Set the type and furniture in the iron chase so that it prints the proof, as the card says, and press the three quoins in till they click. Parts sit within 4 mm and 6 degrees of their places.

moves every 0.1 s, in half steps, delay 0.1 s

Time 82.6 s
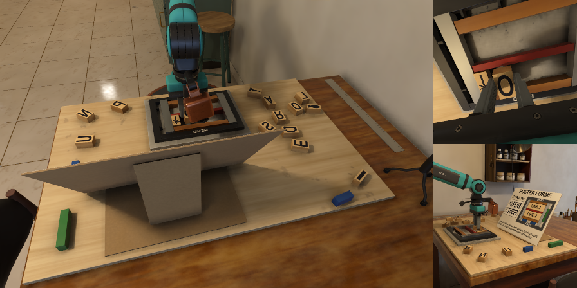C546 R483636412500600500597500525029

R499516502
R499510502
hold
hold
hold
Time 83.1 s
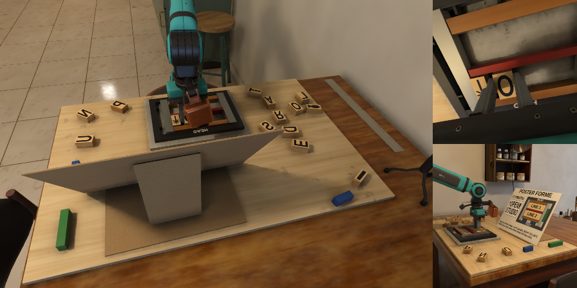C546 R483640412500600500597500525029

hold
R500498503500500500510
R500498503500500500505
hold
hold
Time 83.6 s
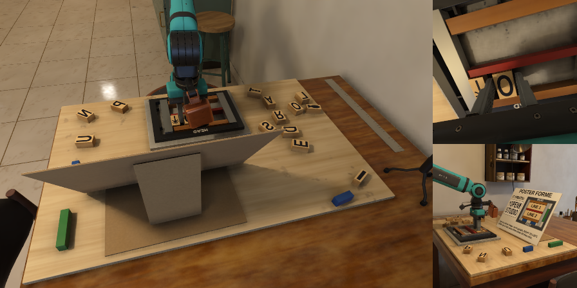C546 R483640412500600500597500525034

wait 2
R500488500
R499478502
R496466502498502499500
R489460504498504499500
R467464513500512500500
R440472522500520500530
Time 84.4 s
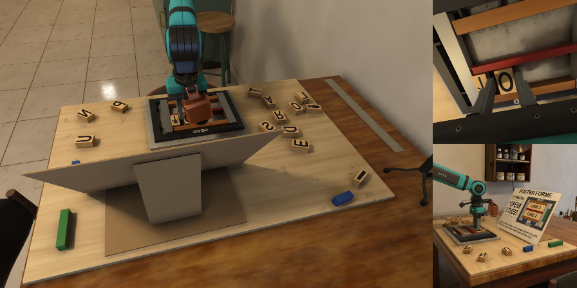C546 R482636413500600500597500524034

R406484534500530500500
R381492540500538500500
R364496547500544500500
R357498549500546500500
R354498550500548503500
